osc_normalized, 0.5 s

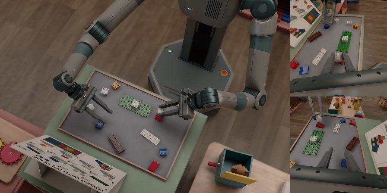R 730 -209 852, 3 75 -66, 100 -4 -1, 46. L 597 10 862, 26 -68 -69, -93 -36 0, 30. Base. Camera 1205 196 2365, -39 -17 -91, -43 90 1

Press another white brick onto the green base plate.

[0.136, -0.088, -0.047, -0.016, 0.007, -0.007, 0.28, 0.019, -0.322, -0.129, 0.008, 0.006, -0.434, 1.00, 0.000, 0.000, 0.000]
